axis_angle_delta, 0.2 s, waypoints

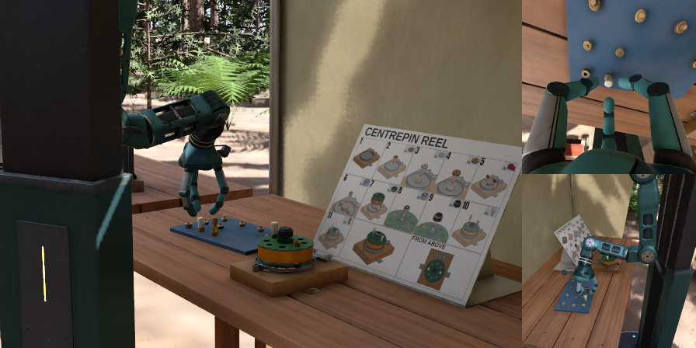R 314 -33 66, 0 -1 -100, -64 -77 1, 35, tips 0 -26 153, 22 13 152, -23 13 153. Base. Camera -1225 -934 477, 88 43 -18, 44 -90 1

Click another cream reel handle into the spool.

position: 0.0 0.0 -0.4; rotation: 0.26 -0.14 -0.96 1.0; gripper: 3.3; thumb: 0.0 0.2 0.0; index: -0.2 -0.1 0.0; middle: 0.3 -0.1 0.0
base: 0.0 0.0 0.0
